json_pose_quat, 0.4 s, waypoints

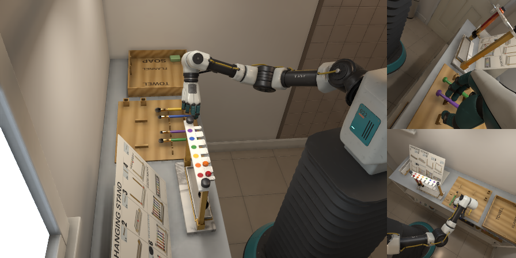R 445 -492 96, 5 -1 -100, 21 98 0, 25, tips 15 27 124, 24 67 125, 6 67 125, -10 40 66, -21 39 60. Base. Camera 850 524 1016, -28 -68 -68, -94 33 6
{"arm": {"position": [0.445, -0.492, 0.096], "rotation": [0.027, 0.104, 0.994, -0.003], "gripper": 0.025, "thumb": [0.015, 0.027, 0.124], "index": [0.024, 0.067, 0.125], "middle": [0.006, 0.067, 0.125], "ring": [-0.010, 0.040, 0.066], "little": [-0.021, 0.039, 0.060]}, "base": [0.000, 0.000, 0.000]}

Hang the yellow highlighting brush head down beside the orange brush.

{"arm": {"position": [0.445, -0.493, 0.095], "rotation": [0.026, 0.104, 0.994, -0.002]}, "base": [0.022, -0.085, 0.000]}
